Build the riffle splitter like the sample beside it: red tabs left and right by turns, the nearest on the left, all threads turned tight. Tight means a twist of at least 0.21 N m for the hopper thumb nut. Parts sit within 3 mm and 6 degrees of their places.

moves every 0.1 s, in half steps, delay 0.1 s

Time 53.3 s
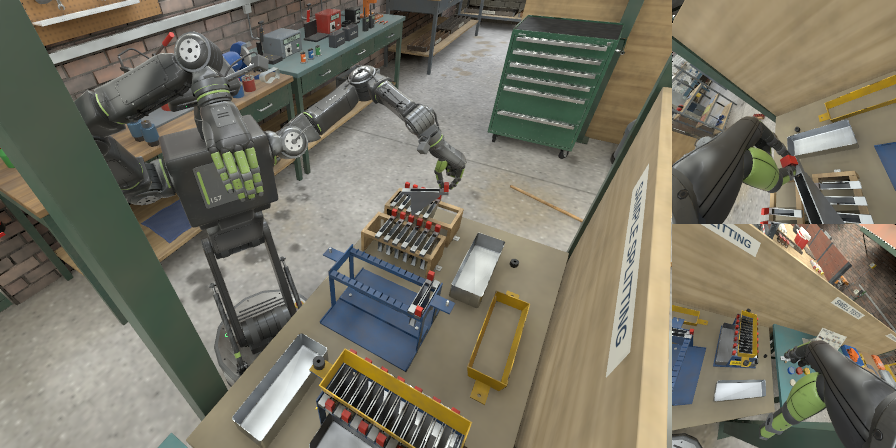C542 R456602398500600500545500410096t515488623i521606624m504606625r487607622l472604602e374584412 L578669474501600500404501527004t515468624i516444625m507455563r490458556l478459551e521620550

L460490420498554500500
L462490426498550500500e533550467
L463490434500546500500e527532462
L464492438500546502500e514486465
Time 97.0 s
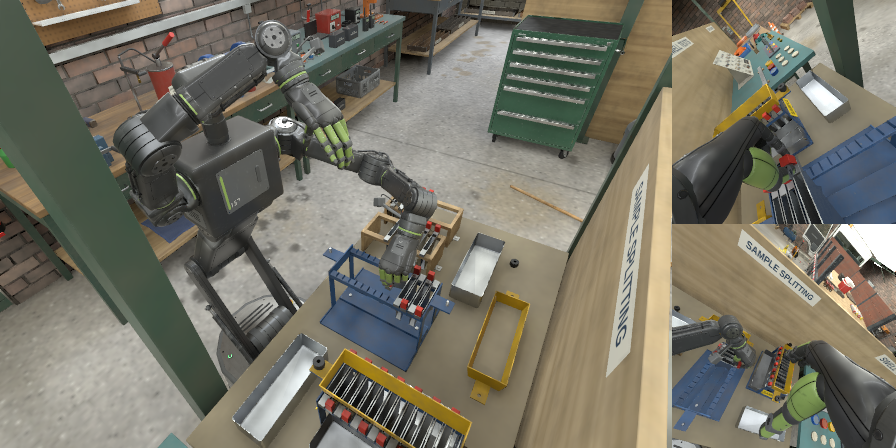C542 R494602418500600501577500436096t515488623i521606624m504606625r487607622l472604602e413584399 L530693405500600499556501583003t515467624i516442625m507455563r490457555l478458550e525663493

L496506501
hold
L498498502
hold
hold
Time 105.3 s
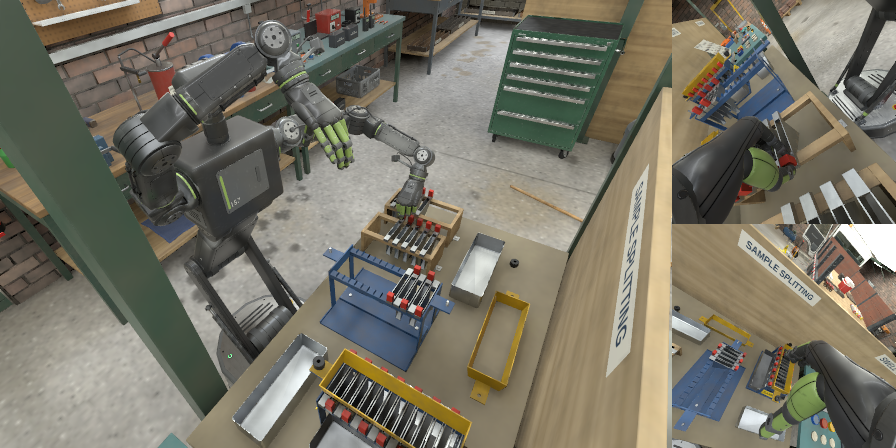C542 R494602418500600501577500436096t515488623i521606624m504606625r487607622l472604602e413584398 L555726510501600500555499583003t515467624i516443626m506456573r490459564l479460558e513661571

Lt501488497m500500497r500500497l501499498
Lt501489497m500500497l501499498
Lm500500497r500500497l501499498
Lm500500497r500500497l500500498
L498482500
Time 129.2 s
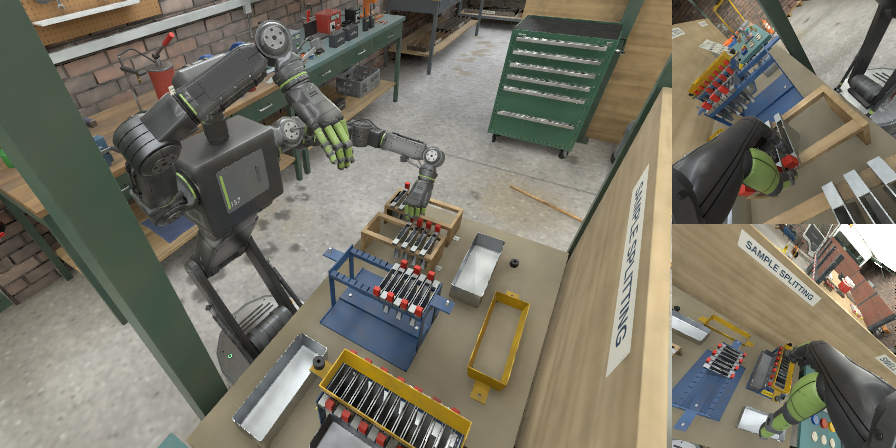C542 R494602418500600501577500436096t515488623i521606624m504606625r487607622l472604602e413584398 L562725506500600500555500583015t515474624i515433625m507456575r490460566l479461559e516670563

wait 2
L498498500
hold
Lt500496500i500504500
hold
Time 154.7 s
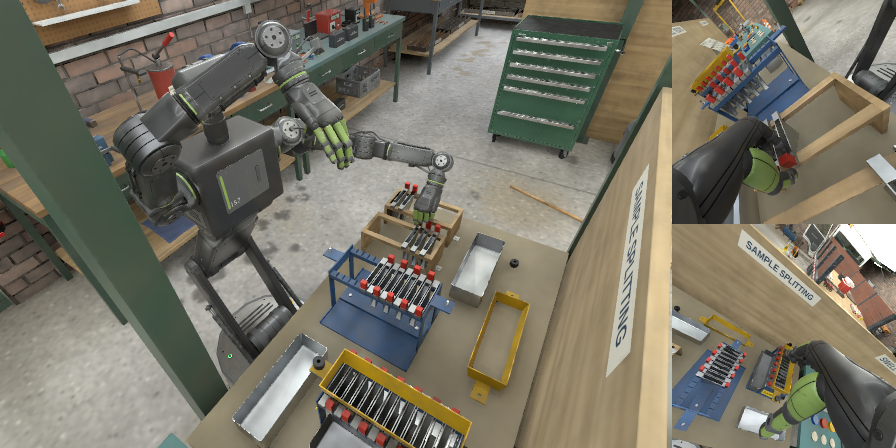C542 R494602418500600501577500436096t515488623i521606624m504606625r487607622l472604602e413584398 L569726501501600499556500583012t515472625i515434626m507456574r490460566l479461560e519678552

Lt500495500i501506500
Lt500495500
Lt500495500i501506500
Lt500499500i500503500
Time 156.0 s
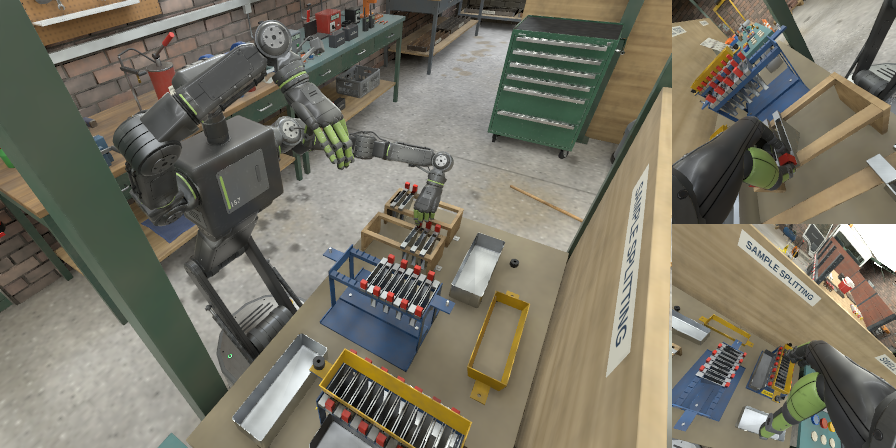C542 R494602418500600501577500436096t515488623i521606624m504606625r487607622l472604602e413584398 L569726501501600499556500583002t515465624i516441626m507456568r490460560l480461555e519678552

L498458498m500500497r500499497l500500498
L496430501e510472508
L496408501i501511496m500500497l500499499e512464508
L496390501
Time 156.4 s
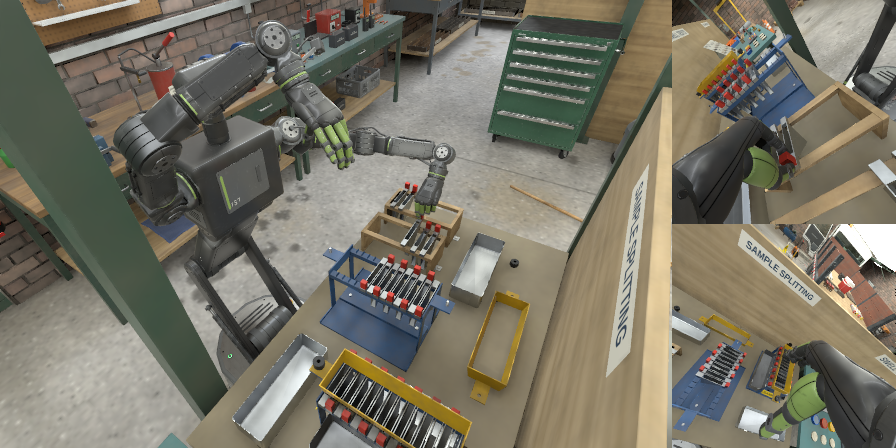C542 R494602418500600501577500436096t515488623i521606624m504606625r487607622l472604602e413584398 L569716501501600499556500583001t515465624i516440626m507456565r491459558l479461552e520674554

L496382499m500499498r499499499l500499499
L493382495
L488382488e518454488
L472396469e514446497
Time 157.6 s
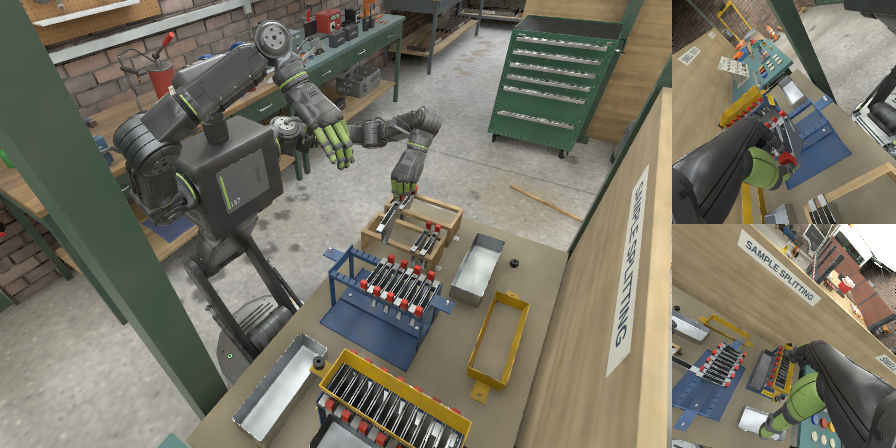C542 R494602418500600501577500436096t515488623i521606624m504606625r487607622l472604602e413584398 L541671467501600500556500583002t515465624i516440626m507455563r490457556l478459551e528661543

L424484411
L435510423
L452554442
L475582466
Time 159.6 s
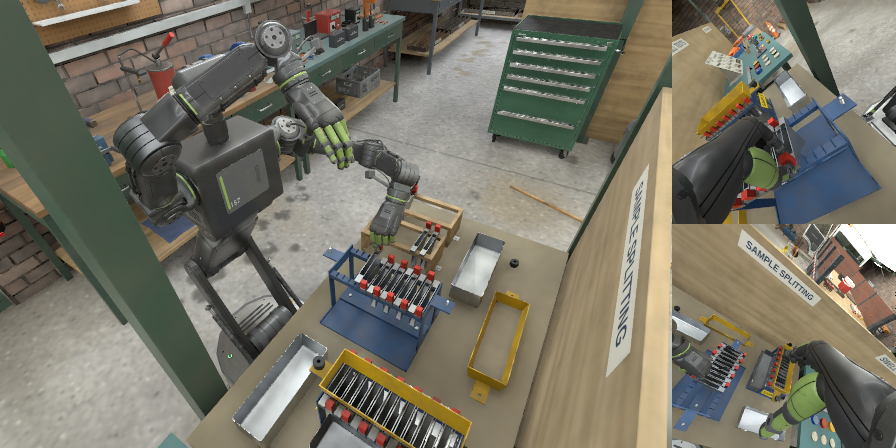C542 R494602418500600501577500436096t515488623i521606624m504606625r487607622l472604602e413584399 L527698446500600499555500584002t515465624i516441626m507455563r490457556l478459551e526675532

hold
hold
hold
hold
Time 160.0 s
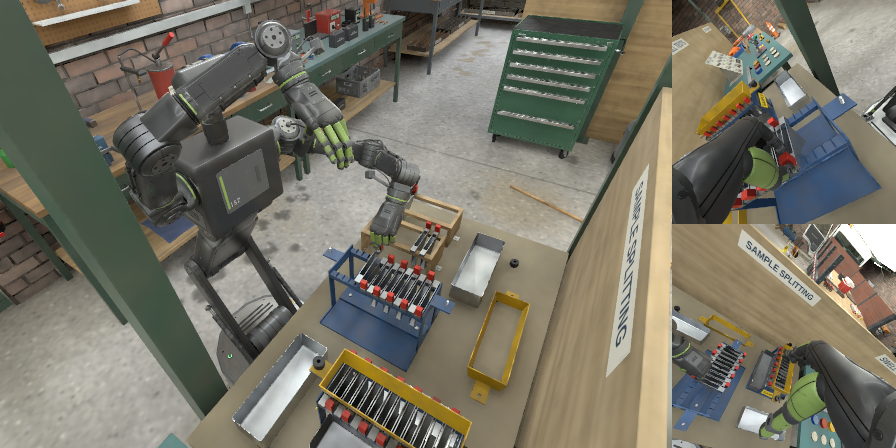C542 R494602418500600501577500436096t515488623i521606624m504606625r487607622l472604602e413584399 L527698446500600499555500584002t515465624i516441626m507455563r490457556l478459551e526675532

L496500499500498498500
L494502499498496498500
L494504499
L498506498500498500500
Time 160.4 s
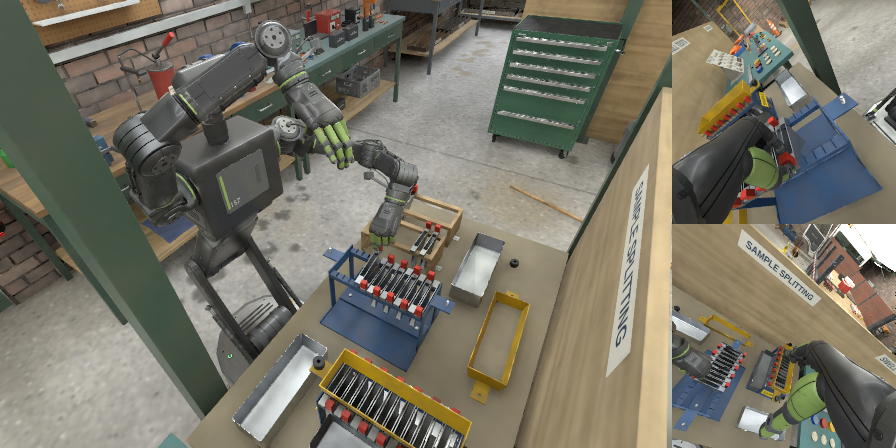C542 R494602418500600501577500436096t515488623i521606624m504606625r487607622l472604602e413584399 L527699446501600499553500585002t515465624i516441626m507455563r490457556l478459551e526676533

L498510500
L498512500
L496516501
L496518501
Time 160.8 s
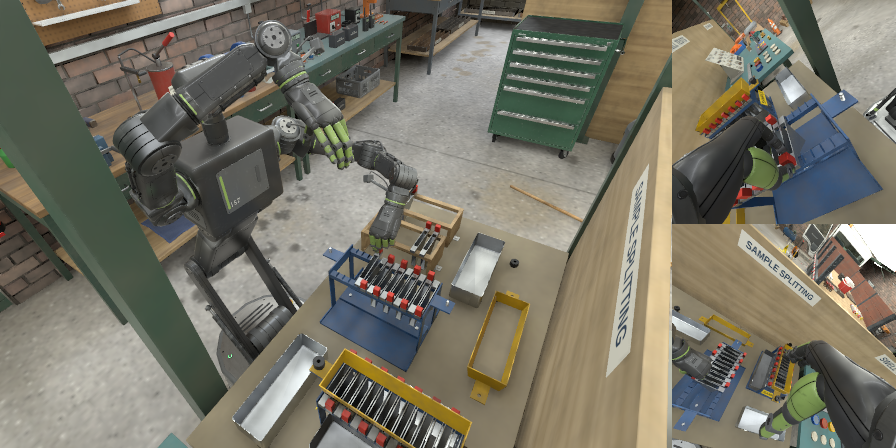C542 R494602418500600501577500436096t515488623i521606624m504606625r487607622l472604602e413584399 L527702445501600499553500585002t515465624i516441626m507455563r490457556l478459551e525676533

L498516500
L498512498t502491497
L496510499
L496508501
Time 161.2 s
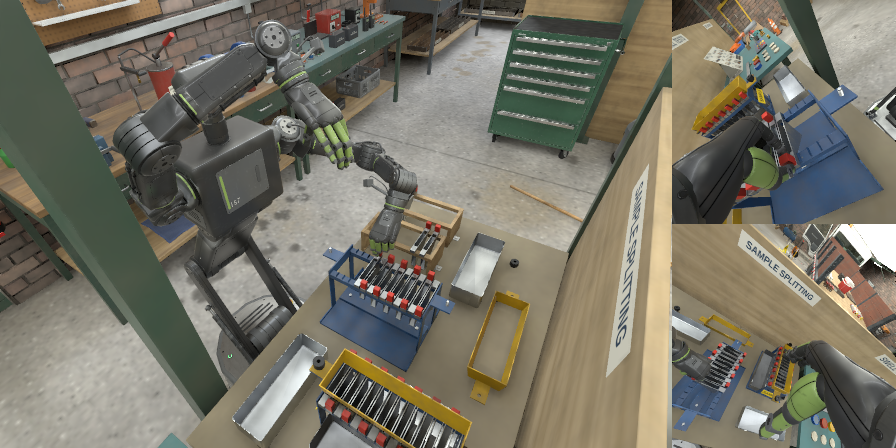C542 R494602418500600501577500436096t515488623i521606624m504606625r487607622l472604602e413584399 L527706445501600499553500585002t515466624i516441625m507455563r490457556l478459551e525678534

L498504500
hold
hold
hold
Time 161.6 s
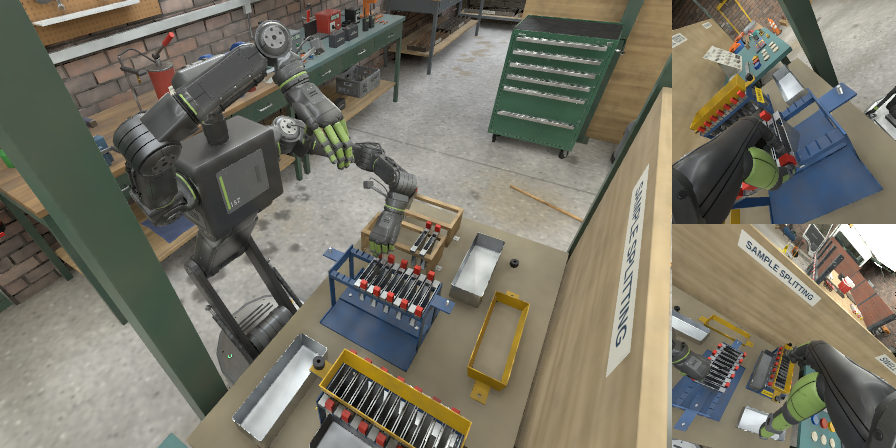C542 R494602418500600501577500436096t515488623i521606624m504606625r487607622l472604602e413584399 L527707445501600499553500585003t515466624i516442625m507455563r490457556l478459551e524679534

Lt501495499i501505499
Lt500499500i500500501
Lt500502500i500498500
L496494499t500504500i499496500
L496472499t500508500i499492499m500500502r500501502l500501501
L498446502500496500500m500503504r500500504l501502505
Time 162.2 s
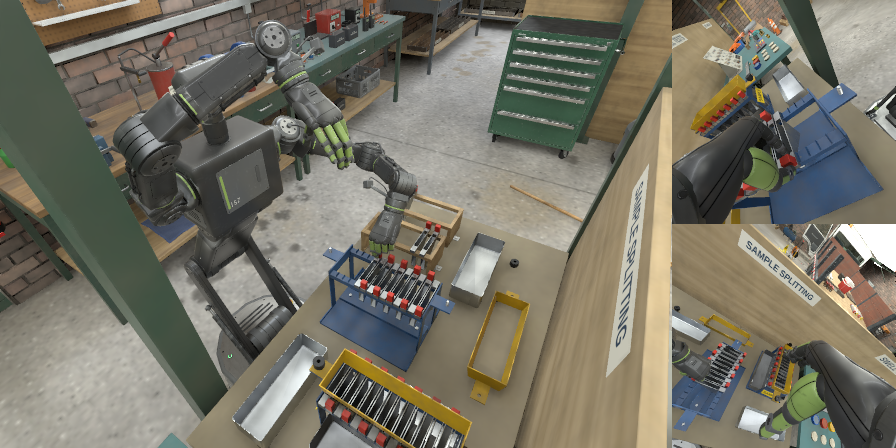C542 R494602418500600501577500436096t515488623i521606624m504606625r487607622l472604602e413584399 L527706445501600499553500585007t515469625i516439626m507455563r490457556l478459551e524679534

L507436517500484500500t500504500m500500505r500501504l500501504
L517440534500470500500m500502506r500503504l500501503
L526464550500456500500t500499500m499500507r500503504l500501505
L532488559500448500500r500500503l501501504
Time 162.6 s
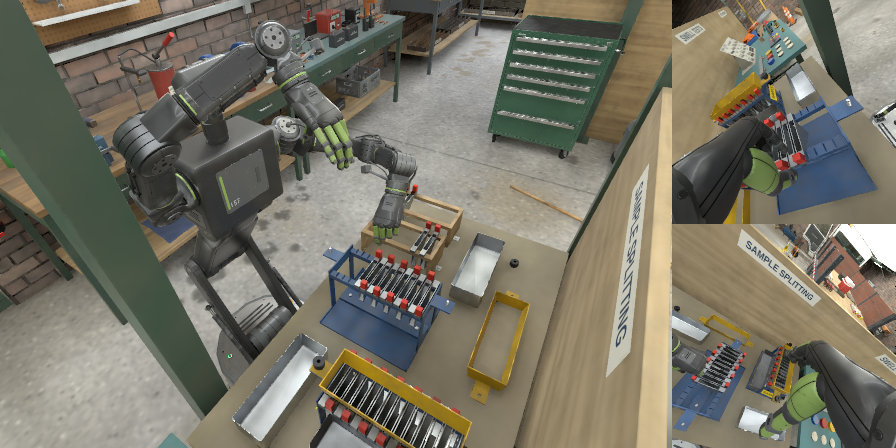C542 R494602418500600501577500436096t515488623i521606624m504606625r487607622l472604602e413584399 L529694450501600499538501592015t515474625i515432625m507457569r490459561l478460555e526674538

L532502563500444500500i500501500m500499504r500499503l501500504
L534502561500444500500r500500502
L534500559500444500500r500500502
L532502559502444500500
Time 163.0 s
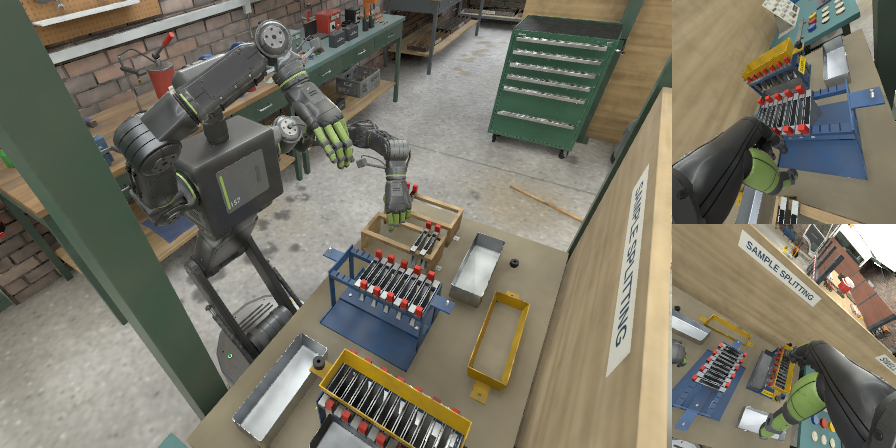C542 R494602419500600501577500436096t515488623i521606624m504606625r487607622l472604602e413584399 L537694464501600499497501600014t515474625i515432625m507457574r490459565l479461559e521668556

L532502561502444500500r500500501
L534500561500444500500
L532500561500446500500
L530502562500444500500
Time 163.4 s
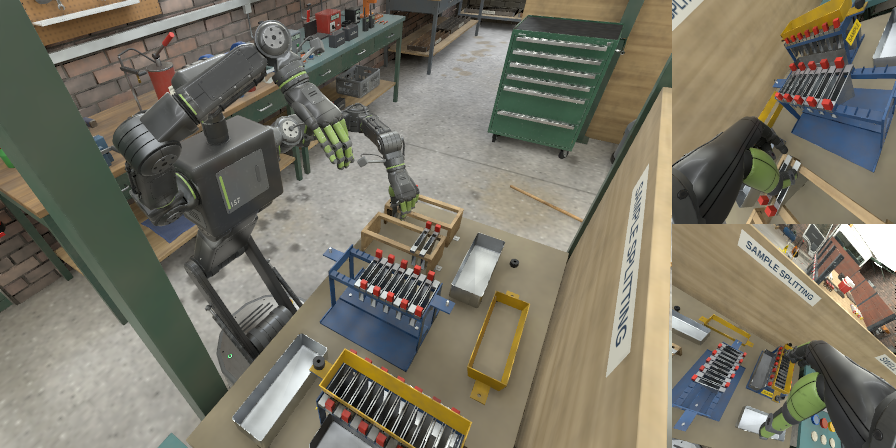C542 R494602418500600501577500436096t515488623i521606624m504606625r487607622l472604602e413584398 L545695478501600500455501590014t515474625i515433625m507456574r490459566l479461560e514659570

L530502563500444500500
L528502564500444500500
L528502564502444500500
L527502566502444500500
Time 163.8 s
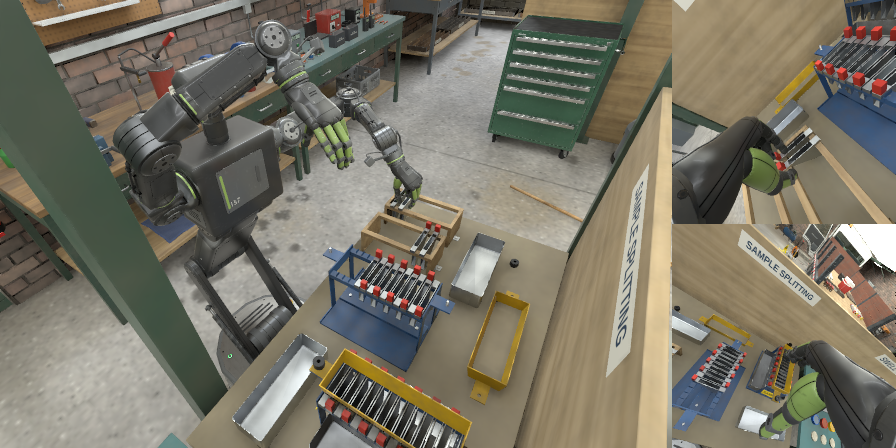C542 R494602418500600501577500436096t515488623i521606624m504606625r487607622l472604602e413584398 L552696492501600500422501563014t515474625i515433625m507456574r490459566l479461560e507647579

L525502569500444500500
L523504569500444500500
L521504569500444500500
L521504569500444500500
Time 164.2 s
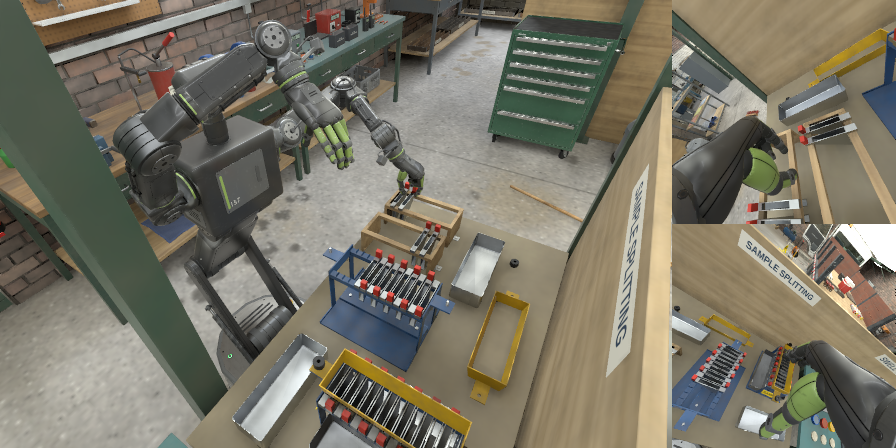C542 R494602418500600501577500436096t515488623i521606624m504606625r487607622l472604602e413584398 L558697507500600500403501525014t515474625i515433625m507456574r490459566l479461560e503638582

L522504571502444500500
L520506574502444500500
L518506572500444500500
L518504572500444500500
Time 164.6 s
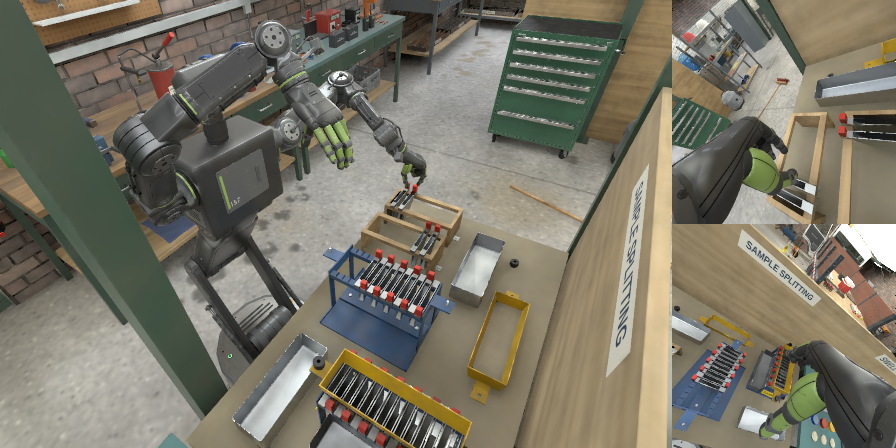C542 R494602418500600501577500436096t515488623i521606624m504606625r487607622l472604602e413584398 L563699523500600500402500483014t515474625i515433625m507456574r490459566l479461560e500634583

L518504572502444500500
L520506572502444500500
L520506572500444500500
L518510572500446500500
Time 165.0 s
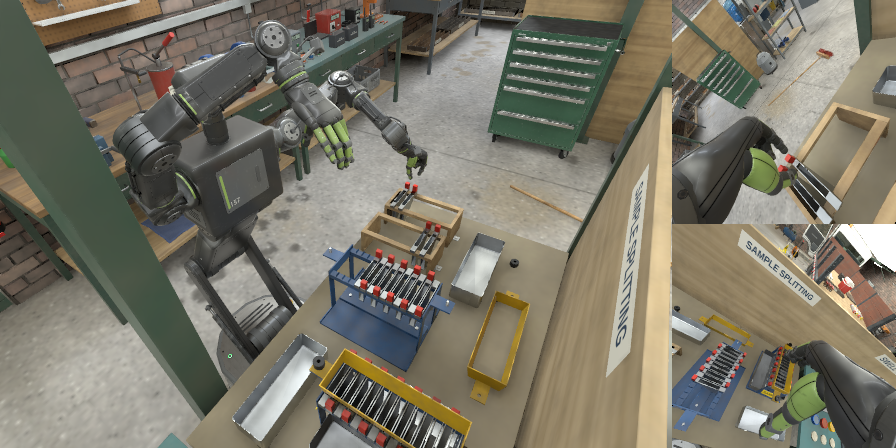C542 R494602418500600501577500436096t515488623i521606624m504606625r487607622l472604602e413584398 L568701539500600500418500443014t515474625i515433625m507456574r490459566l479461560e500634583

L517534566502450500500
L512562555502456500500
L506580533500472500500
L502584512
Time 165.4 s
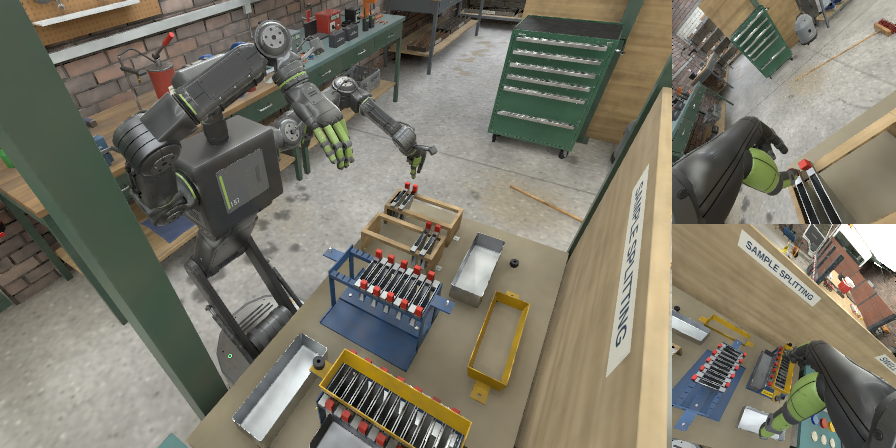C542 R494602418500600501577500436096t515488623i521606624m504606625r487607622l472604602e413584398 L572711552500600499443499418014t515474625i515433625m507456574r490459566l479461560e503639582

L498568500
L496546499
L496526501
L496512501
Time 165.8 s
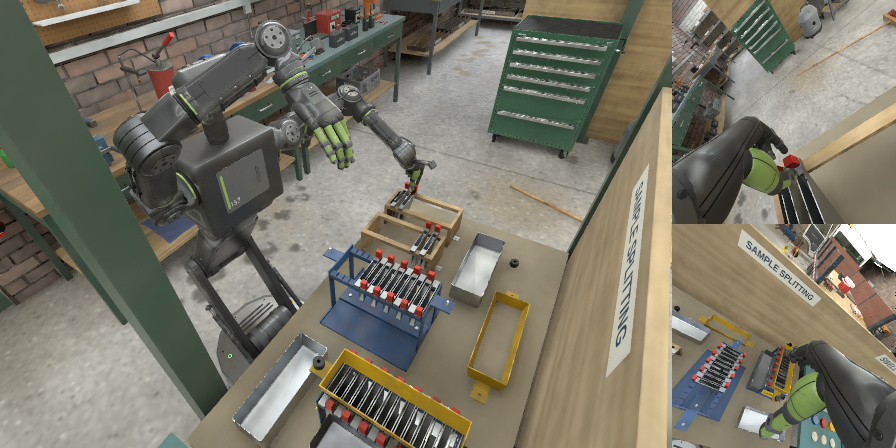C542 R494602418500600501577500436096t515488623i521606624m504606625r487607622l472604602e413584398 L572725553500600499445499417014t515474625i515433625m507456574r490459566l479461560e506645580

L498502498
hold
hold
hold
Lt500494500i500505500
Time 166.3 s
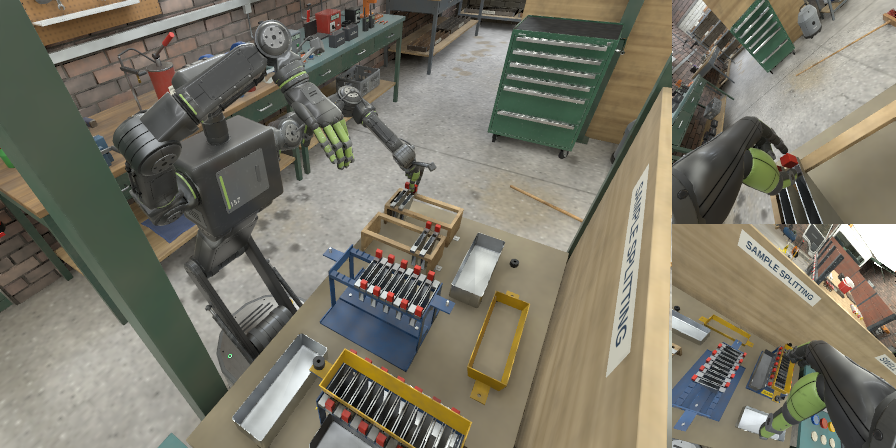C542 R494602418500600501577500436096t515488623i521606624m504606625r487607622l472604602e413584398 L573726553500600499444499417014t515474625i515433625m507456574r490459566l479461560e506647580

hold
Lt500494500i500505500
Lt500494500i501505500
L498498500t500495500i501505500
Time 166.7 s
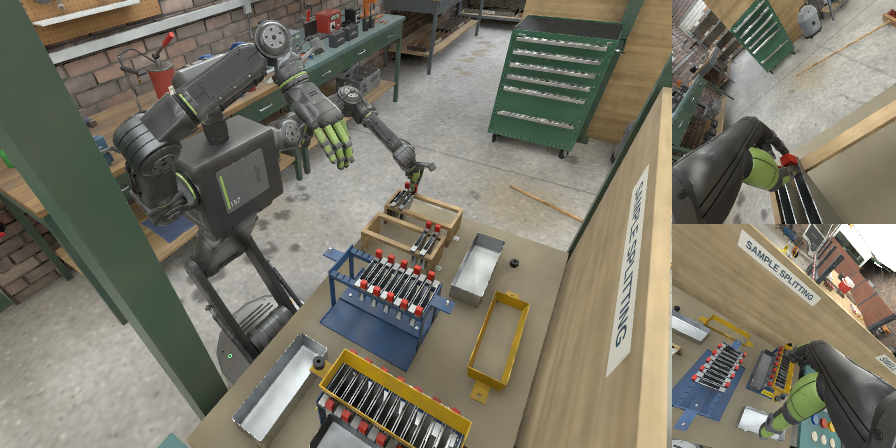C542 R494602418500600501577500436096t515488623i521606624m504606625r487607622l472604602e413584398 L573726553500600499444499417006t515468625i515438626m507456574r490459566l479461560e506647580

Lt500494500i501505500
Lt500497499i500503499
Lt501493497i501507497m500500499r500500499l500500499
Lt501489496i502511496m500500497r500500497l500500497
Ll501500497
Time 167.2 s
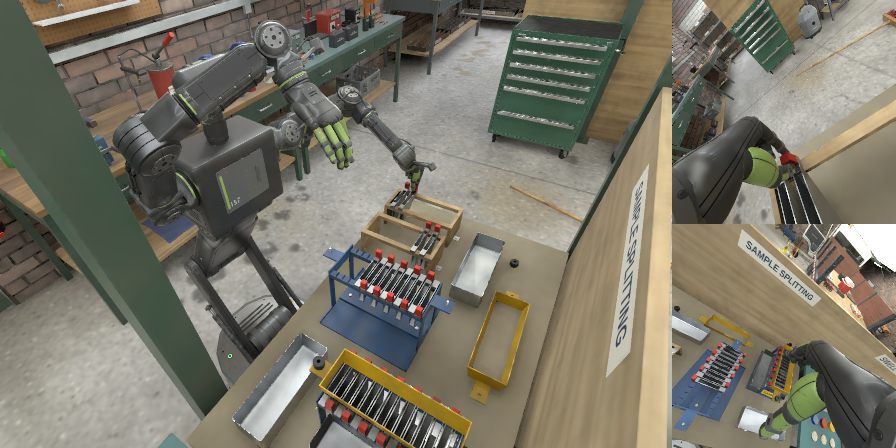C542 R494602418500600501577500436096t515488623i521606624m504606625r487607622l472604602e413584398 L573726553500600499444499417002t515465625i516440626m507456574r490459566l479461559e506647580

Li501510497m500500497r500500497
Lm500500497r500500497l501499497
Lm500500497
Lm500500497r500500497
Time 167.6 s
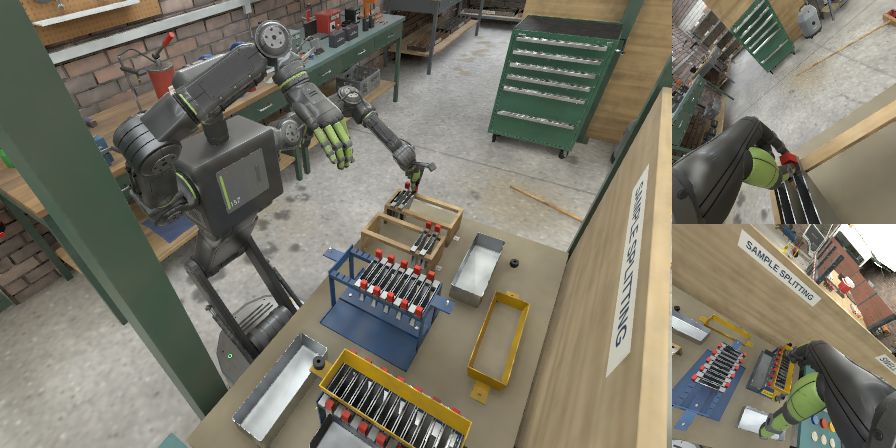C542 R494602418500600501577500436096t515488623i521606624m504606625r487607622l472604602e413584398 L573726553500600499444499417001t515465624i516441625m507456570r490459562l479461556e506647580

Lm500500497r500500497l500500498
L498482500
L498456500m500500497r500499497l500500498
L498426500
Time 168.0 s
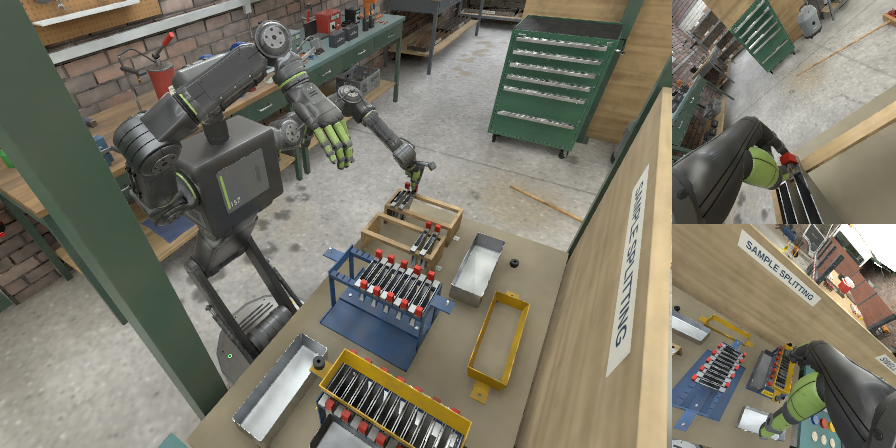C542 R494602418500600501577500436096t515488623i521606624m504606625r487607622l472604602e413584398 L573724553500600499444499417002t515465625i516441625m507456566r491460558l479460553e506646580

L496402499m500500497l500499498
L496386499
L496376499i501509497m500499498r499499499
L495376493500504500500
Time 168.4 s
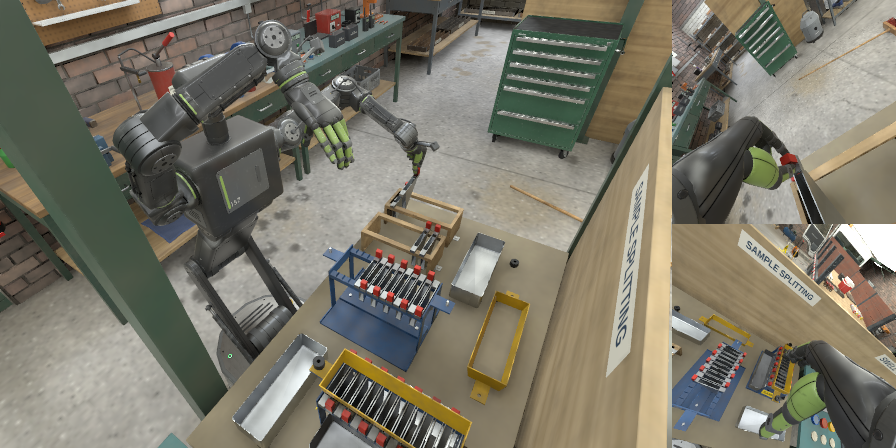C542 R494602418500600501577500436096t515488623i521606624m504606625r487607622l472604602e413584398 L572702553500600500444500417002t515466625i516441625m507456563r491459556l479459551e503638582

L490380481500512500500
L482400459500524500500e493498505
L471432434500542500500e496504503
L466458417500552500500e496500503
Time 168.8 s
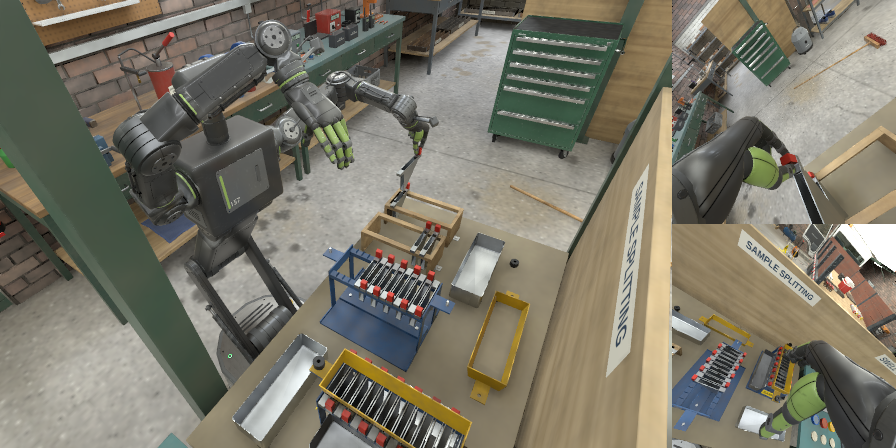C542 R494602418500600501577500436096t515488623i521606624m504606625r487607622l472604602e413584398 L570679547501600500433501425003t515466625i516441625m507455563r490458556l478459551e500634584

L463474411500556500500e502506500
L463482411500556500500e507512497
L463484413498556500500
L463484413498556500500
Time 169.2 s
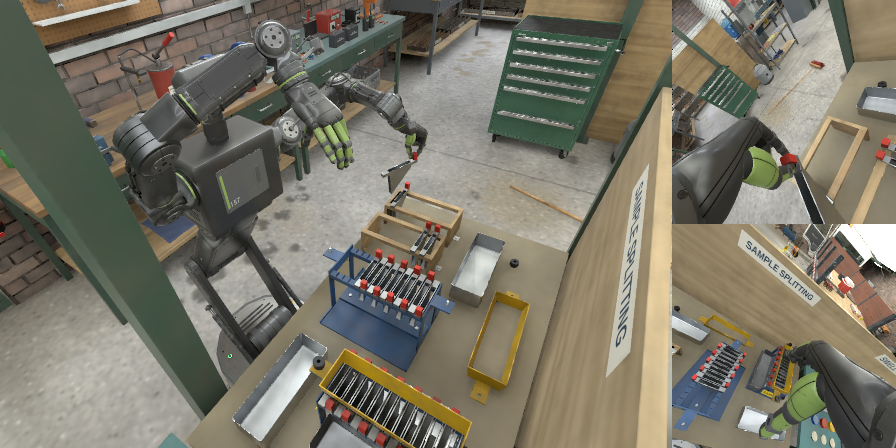C542 R494602418500600501577500436096t515488623i521606624m504606625r487607622l472604602e413584398 L562674528501600501409501460003t515466625i516441625m507455563r490458556l478459551e500635584

L463482411498554500500
L463482411498554500500
L463482413500556500500
L463482413500556500500
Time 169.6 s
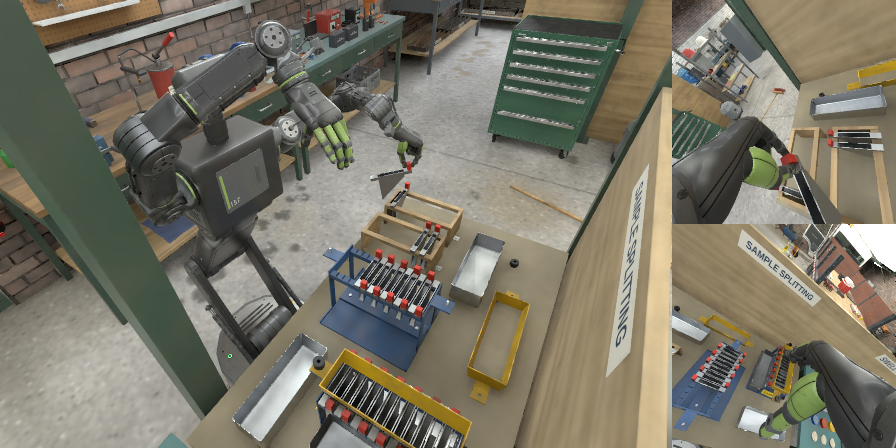C542 R494602418500600501577500436096t515488623i521606624m504606625r487607622l472604602e413584398 L555671509502600500400502501003t515466625i516441625m507455563r490458556l478459551e506643580

L461484414498554500500
L458486416498554500500
L456488419500556500500
L454488419500556500500
